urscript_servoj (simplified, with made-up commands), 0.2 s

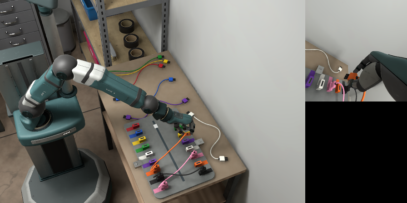R joints -58 32 90 5 -10, 424 594 189, 24 18 -95, 39 88 27, 11, tips 15 29 124, 15 65 125, 7 45 63. Torso joints 563. Base. Camera 1179 123 1434, -60 24 -76, 38 92 0
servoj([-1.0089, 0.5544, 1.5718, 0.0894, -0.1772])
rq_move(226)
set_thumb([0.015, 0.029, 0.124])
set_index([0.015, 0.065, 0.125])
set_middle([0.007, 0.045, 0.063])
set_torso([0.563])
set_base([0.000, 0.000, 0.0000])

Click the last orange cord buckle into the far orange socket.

servoj([-1.0006, 0.6089, 1.4773, 0.1441, -0.3359])
rq_move(255)
set_thumb([0.017, 0.049, 0.117])
set_index([0.019, 0.045, 0.117])
set_middle([0.007, 0.046, 0.062])
set_base([0.000, 0.000, 0.0001])
